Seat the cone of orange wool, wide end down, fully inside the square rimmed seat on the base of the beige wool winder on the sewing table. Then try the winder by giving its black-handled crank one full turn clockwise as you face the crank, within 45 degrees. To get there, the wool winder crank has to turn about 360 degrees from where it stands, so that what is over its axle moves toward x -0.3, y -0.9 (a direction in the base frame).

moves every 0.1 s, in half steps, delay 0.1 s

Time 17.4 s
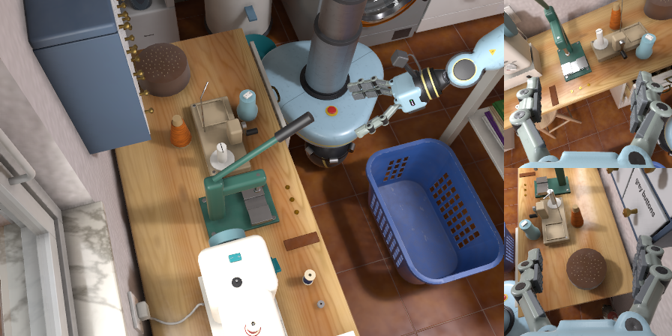C563 R444710479505559419401495490104e503700569 L561721392416554493506523597104e663639424

hold
L499498502503496502500
L495498504506490505500
L487498507514478511500
L477496513524464518500
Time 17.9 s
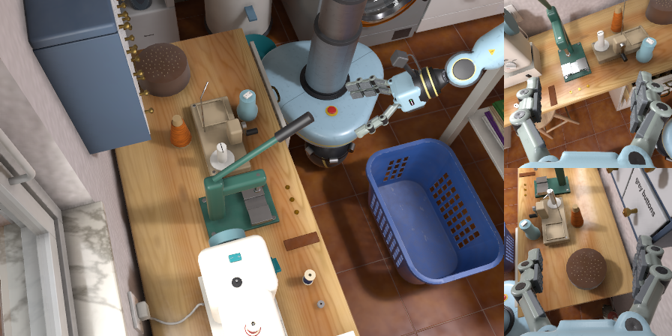C563 R444710479505559419401495490104e503700569 L560721393415552490501521598104e664640425

L472494514529458522500
L472494516528464519500
L473494515525468517500
L473496515523472515500
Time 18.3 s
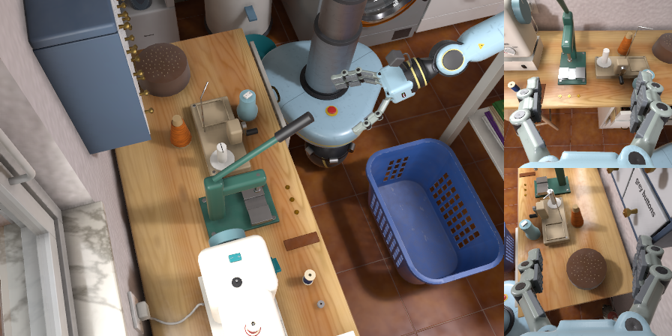C563 R444710479505559419401495490104e503700569 L554720395413544477474500597104e668655433

L472494516528470516500
L455490526545456524500
L435486536562440535494
L420484542572436538500
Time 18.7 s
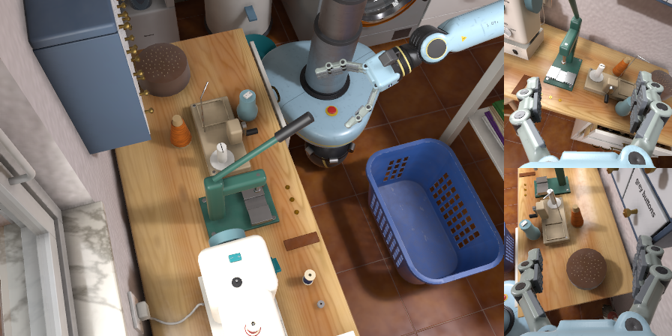C563 R444710479505559419401495490104e503700569 L547719400415539463451471582104e668671443

L417484539574438535488
L416490537575444530500
L417496532576448526493
L416498531576450523500
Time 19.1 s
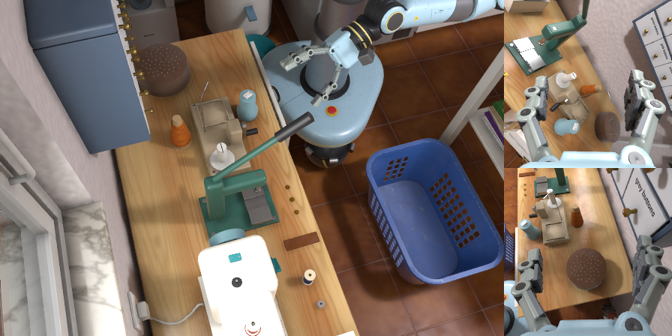C563 R444710479505559419401495490104e503700569 L529717407425543449438427529090e647702467

L413498531577450521493
L410496532577450521500
L407494532577450519493
R502498501 L407492529573450516500
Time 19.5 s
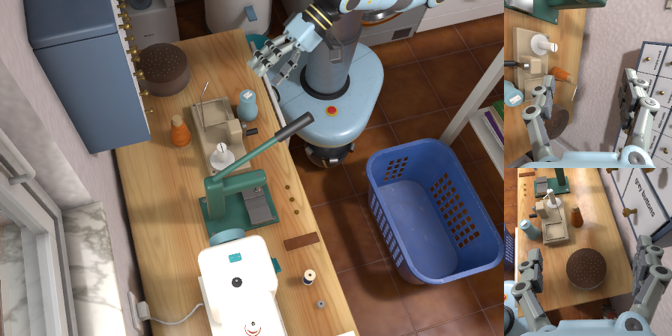C563 R444710479505559419401495490104e503700569 L511716414435559452451420466078e614713480

L405490528570450514492
L408488525564450512500
L409488520560448508493
L409490516554446506500
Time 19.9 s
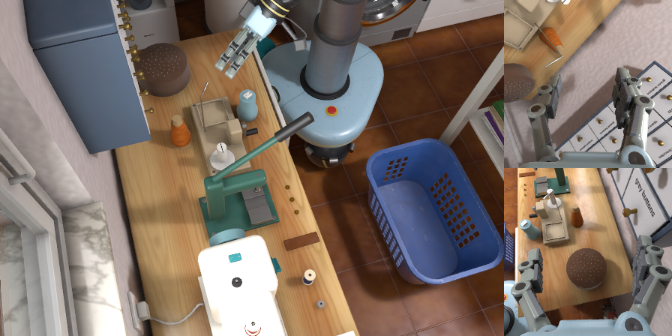C563 R444710479505559419401495490104e503700569 L492715419445575463479445419064e584708483

L407492512548446507493
L409492510545444507500
L413492509542442507500
L420490509537444508500
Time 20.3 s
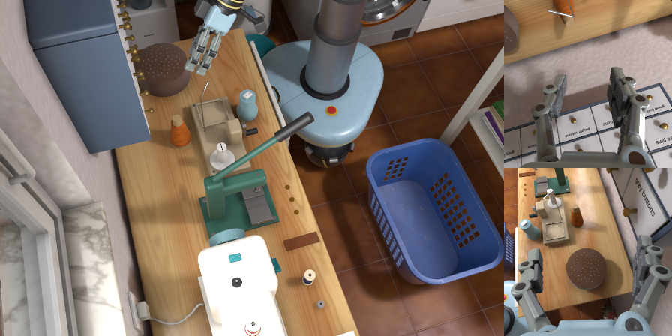C563 R444710479505559419401495490104e503700569 L473713422455584470516475405054e563696479

L429490511528450509500
L444490510522458507500
L457492510518466506500
L471494505512476507500
